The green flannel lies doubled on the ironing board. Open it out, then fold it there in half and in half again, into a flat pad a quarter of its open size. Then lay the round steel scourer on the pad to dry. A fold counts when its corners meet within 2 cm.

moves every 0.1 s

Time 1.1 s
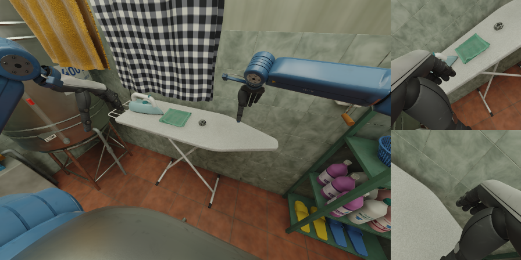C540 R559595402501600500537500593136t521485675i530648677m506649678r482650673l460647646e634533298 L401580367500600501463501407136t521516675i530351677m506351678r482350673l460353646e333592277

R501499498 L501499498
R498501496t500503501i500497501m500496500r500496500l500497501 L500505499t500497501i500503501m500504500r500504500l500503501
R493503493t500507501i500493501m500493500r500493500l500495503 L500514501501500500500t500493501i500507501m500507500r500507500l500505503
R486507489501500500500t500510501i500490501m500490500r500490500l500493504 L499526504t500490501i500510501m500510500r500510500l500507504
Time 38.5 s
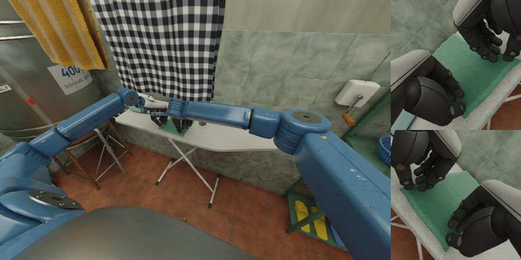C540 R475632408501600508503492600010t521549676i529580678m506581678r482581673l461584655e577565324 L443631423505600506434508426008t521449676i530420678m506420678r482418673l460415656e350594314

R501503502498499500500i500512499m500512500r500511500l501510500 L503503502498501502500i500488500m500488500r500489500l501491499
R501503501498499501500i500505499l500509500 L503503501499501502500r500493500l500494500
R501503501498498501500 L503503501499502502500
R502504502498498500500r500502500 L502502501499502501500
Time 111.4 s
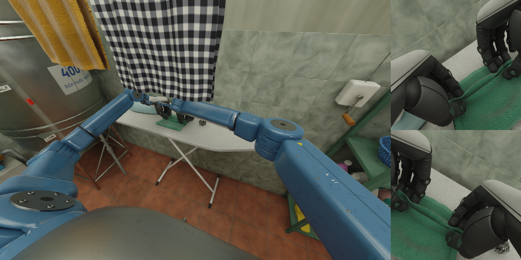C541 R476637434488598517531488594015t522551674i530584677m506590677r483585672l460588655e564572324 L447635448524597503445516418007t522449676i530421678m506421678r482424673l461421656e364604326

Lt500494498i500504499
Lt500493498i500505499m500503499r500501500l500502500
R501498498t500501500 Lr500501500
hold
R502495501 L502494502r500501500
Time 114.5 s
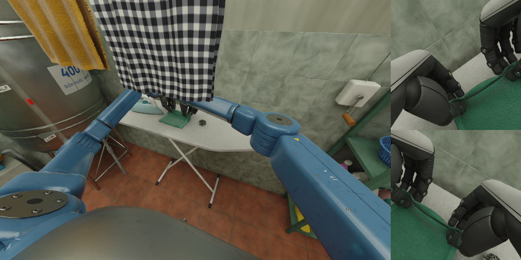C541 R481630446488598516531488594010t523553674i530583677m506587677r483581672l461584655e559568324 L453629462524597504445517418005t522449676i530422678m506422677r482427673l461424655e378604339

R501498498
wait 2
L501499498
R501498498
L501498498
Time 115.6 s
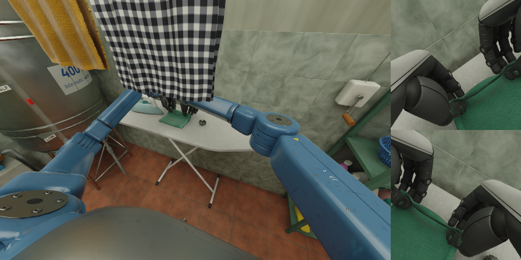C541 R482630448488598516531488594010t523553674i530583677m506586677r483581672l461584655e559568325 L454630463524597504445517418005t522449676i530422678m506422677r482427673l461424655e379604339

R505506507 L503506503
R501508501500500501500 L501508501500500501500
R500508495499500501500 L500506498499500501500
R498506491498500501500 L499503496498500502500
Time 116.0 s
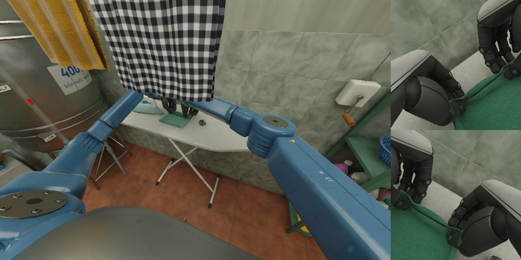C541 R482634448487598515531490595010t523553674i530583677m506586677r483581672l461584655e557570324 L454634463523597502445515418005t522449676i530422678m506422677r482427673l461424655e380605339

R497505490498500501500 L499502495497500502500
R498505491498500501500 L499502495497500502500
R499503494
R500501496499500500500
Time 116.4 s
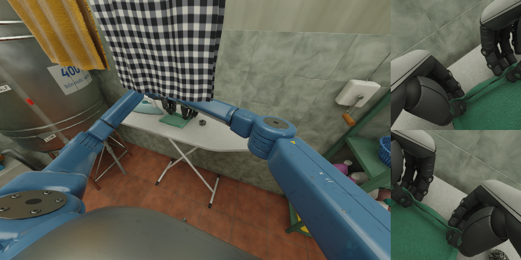C541 R481637445486598513531492595010t523554674i530583677m506586677r483581672l461584655e558571324 L453635462521598499445511418005t522448676i530422678m506422677r482427673l461424655e380604340

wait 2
R500498498
hold
Rt499500500i500499500 L500499498499500501500r500499500l500499500
R500499497499500501500t499498501m500500501 L500499498498500502500t500497499i500500499m500499500r500495500l500495500
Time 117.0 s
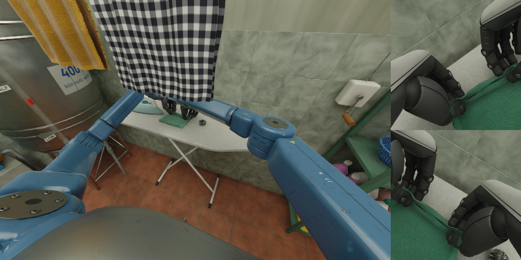C541 R481637445486598512531493595010t523554674i530583677m506586677r483581672l461584655e557571324 L453635462521598499444511418005t522448676i530422678m506422677r482427673l461424655e381604340

R500498496498500501500i500500501r500501500l500501500 L500498497497500502500t499501500i500496500m500495500r500490500l499490500
R500498496498500501500t499496501i500502500m500501500r500504500l500504500 L499498496497500502500t499505500i500492500m500492500r500490499l500489500
R500498496498500500500t499492501i500505500m499503500r500508500l500508500 L499498496498500502500t499503501i500495500m499495500r500493500
R500498496t500491501i500507500m499504500r500509500l500509500 L499498497499500502500t499506501i500493500m499494500r500493500l500494500
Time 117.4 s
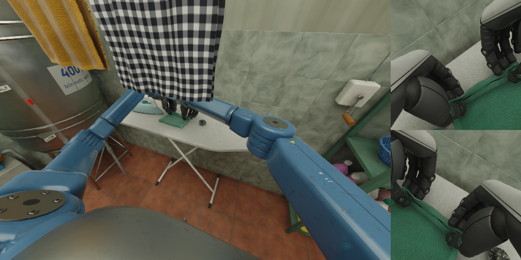C541 R480637444485598509531496595016t521549676i530585678m506588677r483585672l461588655e557571324 L453635461518598494444506417015t522451676i530415678m506415678r482417672l461413655e381603342

R500498496499500501500t500495501i500504501m500502501r500505500l500505500 L500498497499500501500i500497500m500498500r500496501
R500498496499500501500t500495501i500505501m500504501r500505500l500505500 L500498496498500501500t499508500i500495500m500495500r500494500l500494500
R500498496i500503500m500502500 L500498496t500505500i500499500m500498500r500498500l500498500
R500498496499500500500t500494500i500505500m500506500r500506500l500506500 L499498496499500501500t500508500i500496500m500495500r500495500l500495500
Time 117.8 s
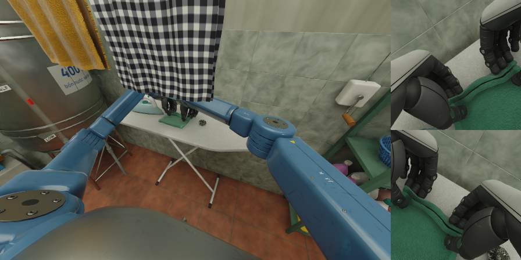C541 R480636443484598508531498595028t521543677i530591678m506592678r483592672l461594655e557570324 L452635460517598492444503417024t521457677i530411678m506411678r482411673l461408656e382602342

R500498496t500498500i500501500m500501500r500501500l500501500 L498498496499500501500t500505500i500498500m500498500r500497500l500498500
R499498495499500500500t500496500i500503500m500504500r500503500l500503500 L499498496499500501500t500508500i500495500m500495500r500494500l500495500
R500496495t500498500i500501500m500501500r500501500l500501500 L500496497t500503500i500497500m500497500r500497500
R500492497t500495500i500505500m500504500r500505500l500505500 L500491498t500503500i500495500m500494500r500495500l500494500
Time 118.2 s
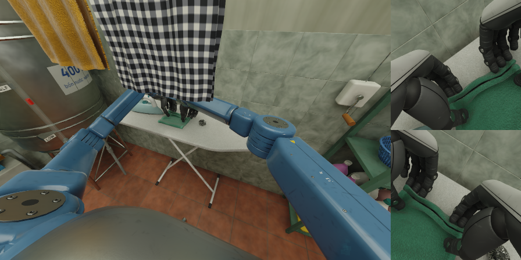C541 R480636442485599506531499595036t521538677i530595678m506596678r483595672l461598655e557570324 L452635459516598491444501417035t521464676i530407678m505407678r482406673l461403656e381602342

R500485497502499500500t500494500i500506500m500505500r500506500l500506500 L499485497502500499500t500502500i500495500m500495500r500495500l500495500e497494501
R499479495505499499500 L498479494505500497500e490496495
R500477493506500498500 L497476492506500496500
R498479492505500498500e502497500 L497478490504500496500
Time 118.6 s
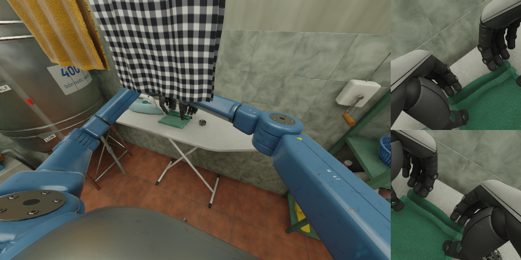C541 R479629441486598512530493595048t521532677i530601678m506601678r483602672l461604655e561567324 L451627458519598497444508417043t521466676i530401678m505401678r482400673l461398656e376600339

R499485495503500499500 L497485492502500498500
R500493497 L499494495501500499500
R501498499
L501499499
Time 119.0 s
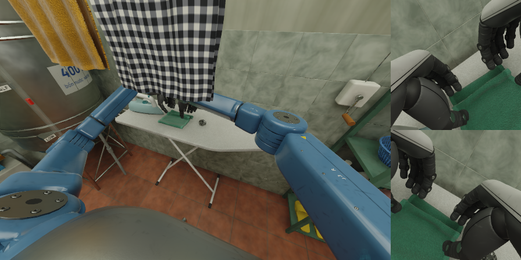C540 R479625440487598515530490595048t521532677i530601678m506601678r483602672l461604655e563566325 L450624456521598499445511417043t521466676i530401678m505401678r482400673l461398656e374600338

hold
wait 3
R500498498
hold
hold
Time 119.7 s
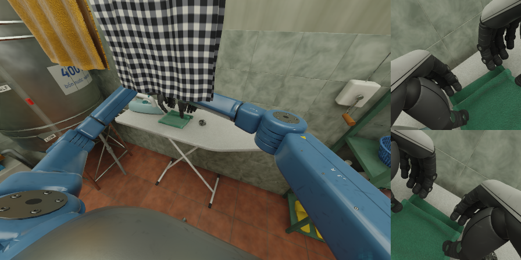C541 R479625440487598515530490595048t521532677i530601678m506601678r483602672l461604655e563566325 L450624456521598499445511417044t521466676i530401678m505401678r482400673l461398656e374599338

hold
R499504493499500500500t500506500i500496500m500496500r500497500l500496500 L497503491499500501500t501496500i500503500m500503500r500503500l500503500
R496509488498500501500t500507500i500494500m500495500r500493500l500495500 L494508484498500502500t501494500i500505500m500504500r500505500l500505500
R495513486498500501500t500507500i500494500m500495500r500495500l500495500 L492513481498500502500m500504500r500505500
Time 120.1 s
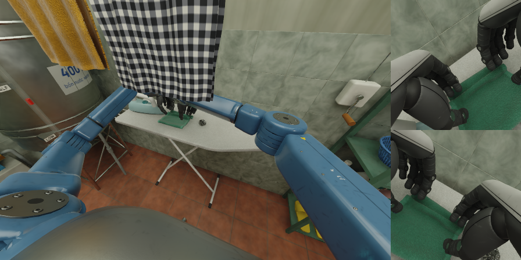C541 R478627438486598513531492595041t521536677i530598678m506598678r483599673l461601655e563567324 L449626453520598497444509417038t521463676i530404678m505403678r482403673l461400656e371599336

R495515487498500500500t500505500i500494500m500494500r500495500l500495500 L493515482498500501500t500496500i500505500m500504500r500505500l500505500
R497517491t500501500i500499500m500499500r500496500l500495500 L495517488t500496500i500504500m500504500r500504500l500504500
R498517494t501505499i500497499m500498499 L498516493t500499500i500501500m501500500
R498511492t500501500i500498500m500498500r500499500l500499500 L497511492500500500500t500495499i499502499m500501500
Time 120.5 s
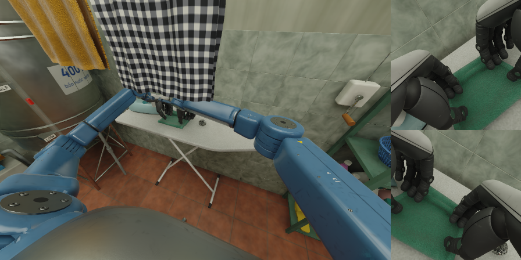C541 R476636434486598511531493595030t521542676i530593678m506594678r483593672l461595655e563571324 L447634448519598496444507417029t522458676i530408678m506407678r482408673l461406656e368601331

R496504487t500502500i500497500m500498500r500497500l500497500 L496503487t500499500i500501500m500502500
R494499484t500504499i500497500m500498500r500495500l500495500 L494498484t500498500i500502500m500501500r500504500l500504499
R494498484t501509498i500495499m500497499r500494500l500494500 L494498483t500496499i500503500m500501500r500505500
R495499485500500500500t500506498 L493499485t500492498i500505499m500502499r500505500l500504500
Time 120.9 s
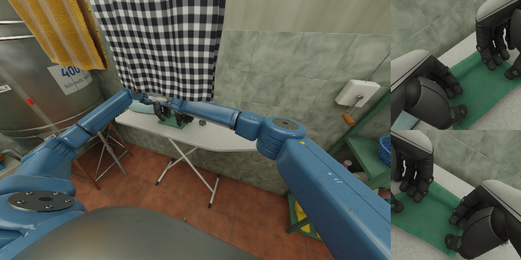C540 R473636428486598512531493595020t522548675i530588678m506591677r483588673l461590655e565571324 L444634442519598497445508417023t522454676i530411678m506408678r482412673l461409655e362600326

R494499485t500501500i500498500r500497500l500498500 L494499486t500494498l500503500
R494499485l500499500e497507499 L494499485t500497500m500502500
R494498485t500496501i500501500l500499500e497506499 L494498484t500501500i499500500r500501500
R494499485m500500501r500499500l500499500 L494498485t500503501i500499500
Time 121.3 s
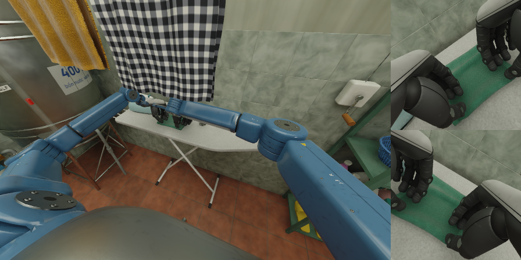C541 R471636422486598512531493595021t522546676i530587678m506590677r483585673l461588655e567573324 L441634436519598497445508417016t522450675i529414677m506411677r482414673l461412655e356597321

R495498486l500499500 L495499486r500502500l500501500
R497499491 L497499491t500503501i500499501
Rt500496501i500504501m500501500r500507500l500507500 Lt500503501i500499501
R501499499
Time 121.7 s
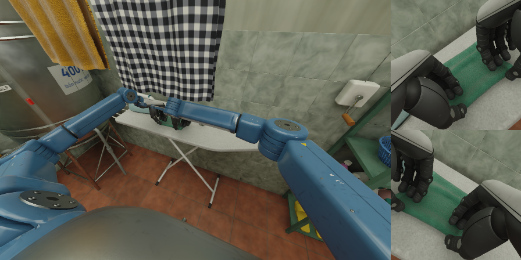C540 R469636420486598512531493595025t522544676i530590678m506590678r483588672l461591655e567573324 L440634433519598496445507417021t522454676i530413678m506411677r482416673l461413655e353595319

Ll500501500
Rm500501500
hold
R500498496 L499498495
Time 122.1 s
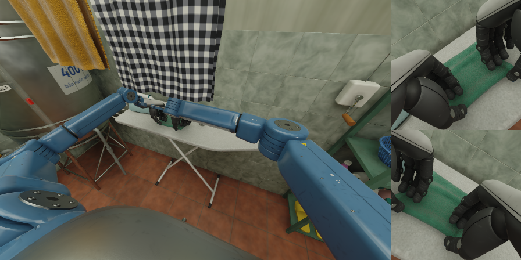C540 R469636420486598512531493595029t522542677i530591678m506591678r483592673l461595655e567573324 L440635433519598496444507417021t522454676i530413678m506411677r482416673l461413655e354595319

R497498491 L497498490
R495498487 L495498487t500501500
R495498486 L494498486t500503500i500497500m500499500r500493500l500493500
R495499487 L494498485
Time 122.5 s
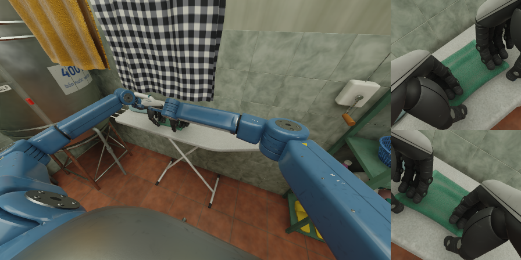C540 R467636415486598512531493595029t522541677i530591678m506591678r483592673l461595655e568573324 L438634428519598496444508417024t522456676i530411678m506410677r482413673l461410655e350592315

R495499487 L494498486499500500500l500494500
R495499486499500500500 L494499486
R495499486 L495498486
R494498486 L495498486
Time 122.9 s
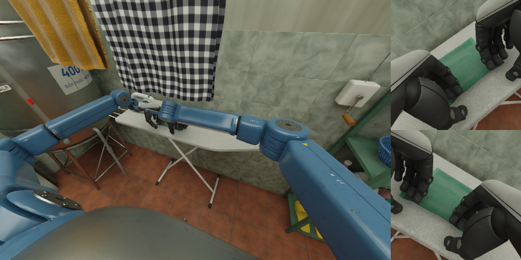C540 R465636410486598512531493595029t522541677i530591678m506591678r483592673l461595655e568573324 L436634423519598496444507417026t522457676i530410678m506410677r482409673l461406655e345586311

R495498487 L494498486
R496499490 L495499489t500500501m500500501
hold
hold
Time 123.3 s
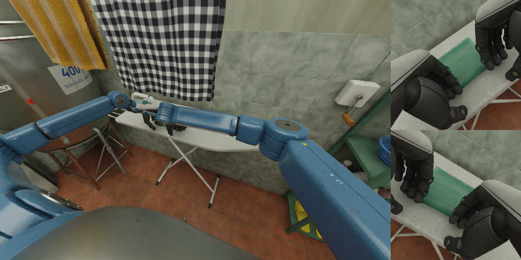C540 R463636407486598512531493595029t522541677i530591678m506591678r483592673l461595655e568573324 L434634420519598496444507417026t521457677i530410678m506410678r482409673l461406655e342580308

hold
hold
R501498498
R501496498t500502500i500497500m500498500r500499500l500498500 L500497498t500497499i500501500m500503499r500502500l500501500
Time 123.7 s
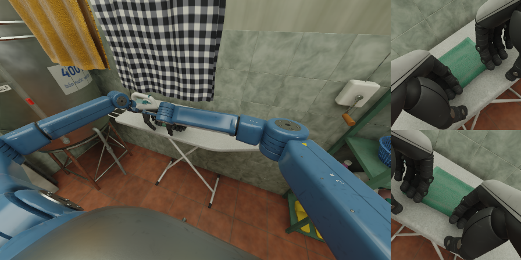C540 R464636407486598511531493595029t522541677i530591678m506591678r483592673l461595655e568573324 L434634420519598495444507417026t521457677i530410678m506410678r482409673l461406655e342580308

R501490500502500499500t500501500i500499500m500499500r500496500l500496500 L501491499502500499500t500499499m500501499r500504500l500504500
R502485503505500499500t500505499i500497499m500499500r500494500l500494500e497496501 L502484503504500497500t500495499i500502500m500502499r500506500l500506500
R507486511t500502500i500498500m500499500r500499500l500499500e498498500 L505485511t500500501i500501500m500501500r500501500l500501500e510522507
R513490522t500504500i500495500m500495500r500498500l500498500e497498500 L510490520t500497500i500504500m500504500r500502500l500502500e523544518
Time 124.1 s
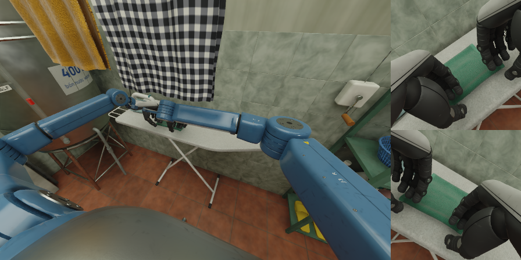C540 R466631411487598516531489595023t522545676i530588678m506590678r483588673l460590655e569571325 L436630424521598499445511417021t522454677i530411678m506412678r482413673l461410655e342582309

R516495531499500500500t500499500i500501500m500499500e495498501 L515496527t500501500i500501500m500499500r500502500l500502500e534549528
R516497532498500501500t500505499i500498499m500498499r500498500 L515497529499500501500t500496499i500503500m500501500r500502500l500502500e535538531
R515498529t500502500i500499500m500498500 L514498526499500502500t499500500i500501500m500501500
R514499525500500501500t500502500i500497500m500498500 L512499521m500500501
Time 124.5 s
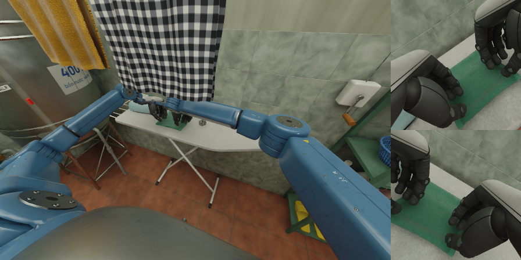C541 R472631424487598512531492595017t522548676i530586678m506586678r483586673l460589655e567570324 L441629435520598496444508417017t521452676i530414678m506414678r482415673l461412655e355597319

R510503518t500504499i500497500m500498500 L510503515t500497499i500502499m500501500
R507505511t499500500i500499500m500499500 L507506510t501492498i500504499m500502499
R503504504t500501500 L503505505t500501500i500499500m500501500
Rt500503499i500498499m500499499 L501501501t500501500i500500501
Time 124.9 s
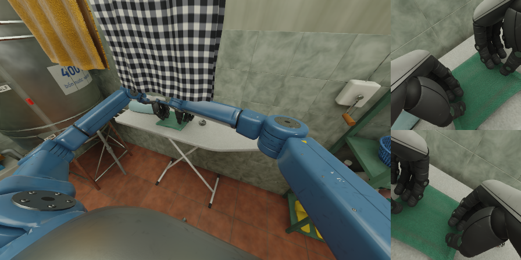C541 R474633429486598512530492595014t521549676i530584678m506585678r483586673l460589655e566570324 L443631440520598497444509417013t522449675i530416677m506415678r482415673l461412655e361600324

Rt500499501i500501500m500500501 Lt500498500i500501500m500501500
Rm500500501 Lt501493499i500504499m500502499
Rm500501501
R501499499t500499500 Lt499505502i500498501m500499501
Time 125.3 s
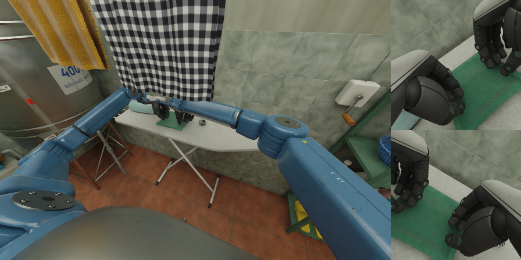C540 R474633429486598513530492595016t521548677i530585678m506585678r483586673l460589655e566570324 L443631440520598497444509417005t522444675i530419677m506416677r482415673l461412655e360601324

R501499500 Lt499507502m500499501
R501500500 L500499499
hold
hold
hold
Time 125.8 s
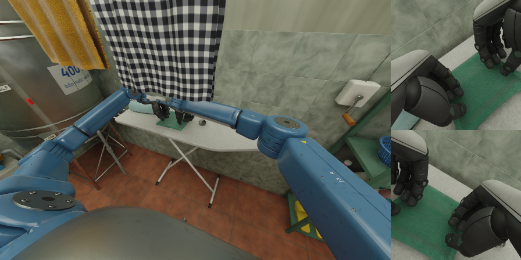C541 R474633429486598513530492595016t521548677i530585678m506586678r483586673l460589655e566570324 L443632440520598497444509417015t521451677i530416678m506415678r482415673l461412655e360601324

R499503495502500499500 L499503496502500499500
R498507491504500499500 L498507492504500498500
R496507487504500499500 L496506489503500498500
R495503486 L495502488
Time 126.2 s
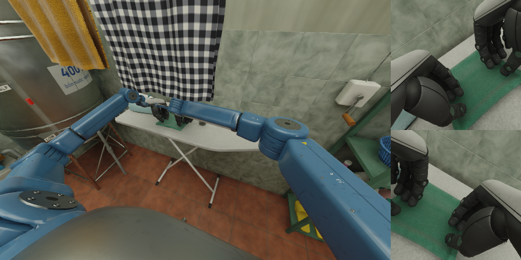C541 R473636427487598517530487594016t521548677i530585678m506586678r483586673l460589655e567572324 L442634438522598501445513418015t521451677i530416678m506415678r482415673l461412655e357601320

R495501485 L495501487
R495500485 L494500487
R495499485 L495499487
R494499485499500500500 L495499486
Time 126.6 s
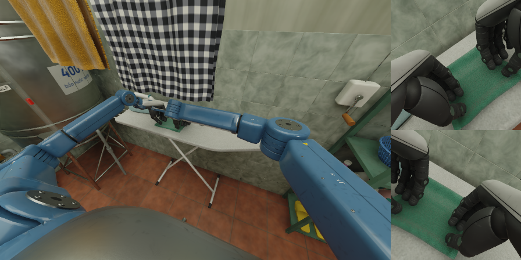C540 R471636421488598518530487594016t521548676i530585678m506586678r483586673l460589655e568572324 L440635433522598501445514418014t521451676i530416678m506415678r482415673l461412655e352598315

R495499485e497506499 L494499486
R495499486499500500500 L495499488499500500500
R497499491 L497498493t500501500
R499499496t500498500m500499499 L500499496
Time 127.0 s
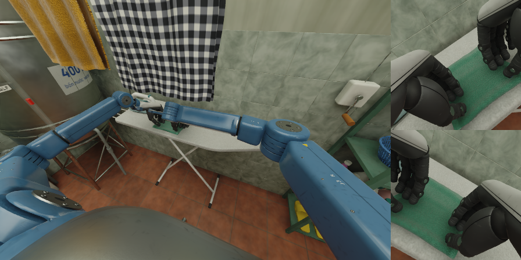C540 R469637416488598517531487594016t522549676i530585678m506586678r483586673l460589655e569574324 L438635429522598501445513418014t522451676i530416678m506415678r482415673l461412655e349595312

hold
Rt500498501 Lt500502501
hold
R500498498t500501500i500499500r500497500l501497500
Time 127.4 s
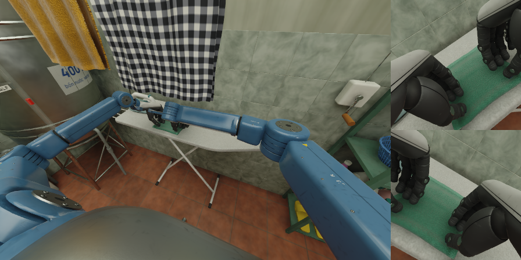C540 R469637416488598517531488594016t522548677i530585678m506585677r483586673l460589655e569573324 L438635429522598500445513418015t521451677i530416678m506415678r482415673l461412655e349595312

R499497494502500499500t500506498i500497499m500498500r500494500l501494500 L498498494503500498500
R497497490504500499500r500494500l500494500 L496497490505500497500
R496497488504500499500t500502500 L495497487504500497500
R496498488t500499501i500500501 L495498487
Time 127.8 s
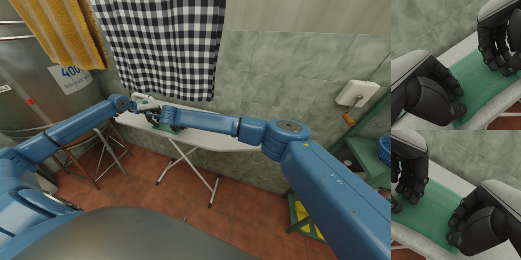C540 R467636413489597521530483594009t522553675i530582677m506583677r483580673l461583655e569573324 L437634425525597505445519419015t521452677i530416678m506415678r482415673l461412655e345592307

R496499488t500497501 L495499488
R497500489t500495501i500503501m500502500r500506500l500506500 L496498489
R498499492i500502500 L498499492t499501500
hold
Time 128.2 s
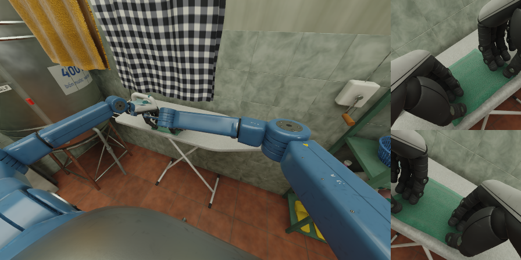C540 R466636410489597521530483594015t522549676i530585678m506585677r483585673l461588655e570573324 L436634422526597505445519418015t521452677i530416678m506415678r482415673l461412655e342589303

hold
R501499499
R501497499 L500497499t500501500
R501489499 L500490499t500501499
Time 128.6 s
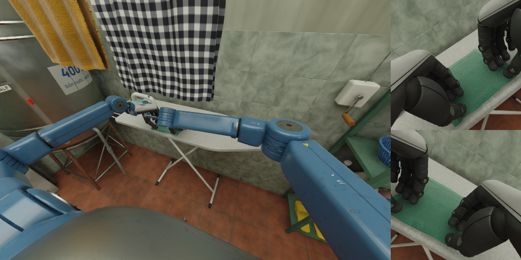C540 R466635410489597521530483594016t522548677i530585678m506585677r483586673l460588655e569573324 L436634422526597505445519418015t521452677i530416678m506415678r482415673l461412655e342589303

R502480501 L501483500
R506477510499500500500 L503482506499500501500e509507513
R511478521498500501500 L506487511498500502500t500499501e519522520
R515480530497500501500 L509492517497500503500t500499501e527531526
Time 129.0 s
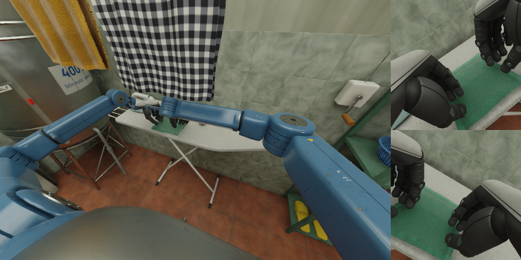C540 R469627416488598519530486594016t522548677i530585678m506585677r483586673l461588655e570568325 L437628426524597503445516418016t521452677i530416678m506415678r482415673l461412655e345591308

R518481534497500501500 L511495520496500503500e532531530
R515483529498500502500 L509495518497500503500e529523527
R513486522499500502500 L507495513498500502500e521512521
R507491511500500501500 L504495506
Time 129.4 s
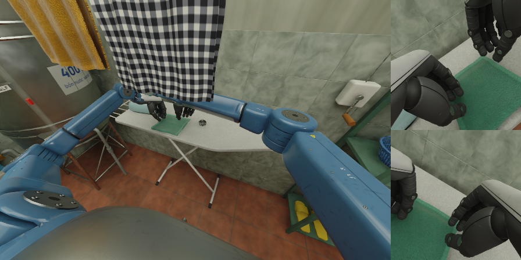C541 R474621428487598514530490595016t522548677i530585678m506585678r483586673l460589655e568564325 L440627433521598497444510417015t521452677i530416678m506415678r482415673l461412655e355600318

hold
R500498498
hold
Rt500502500r500499500l500499500 Lt500498500i500502500m500501500r500501500l500501500
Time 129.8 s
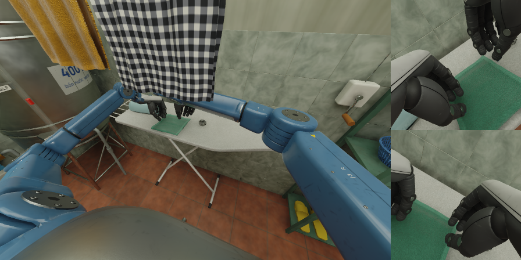C540 R475621428487598515531490595016t522548677i530585678m506585678r483586673l460589655e569564325 L440627433521598498444510417015t521452677i530416678m506415678r482415673l461412655e356600319

R503502503500500500500t500505500i500496500m500496500r500496500l500496500 L504499505500500501500t500494500i500505500m500505500r500505500l500504500
R505504509499500500500t500506500r500495500l500495500 L507499512i500506500
R507508516t500505500i500495500m500496500r500495500l501495500 L512500522499500501500t500494500i500506500m500505500r500505500l500505500
R509510520499500501500t500505500i500495500m500496500r500495500l501495500 L516500528t500494500i500506500m500505500r500505500l500505500
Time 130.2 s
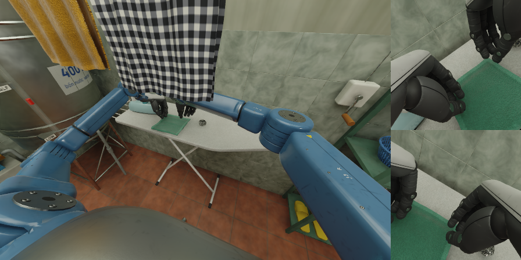C540 R477624434487598513530492595006t522554677i530580678m506581678r483580673l461583655e566565325 L443627440520598496444508417002t521445677i530422679m506421678r482421673l461417655e362602324

R509511522499500501500t500504500i500495500m500496500r500495500l500495500 L518499532499500501500t500495500i500506500m500505500r500505500
R510511523499500501500t500505500i500495500m500496500r500495500l500495500 L518499532t500496500m500505500r500505500l500505500
R508512519i500495500m500495500r500496500l500496500 L515502526500499501500t500495498i500504498m500502499
R506514514500501501500t499500500i500499500m500501500 L512507519500499501500t501493498i500504498m500502499r500501500
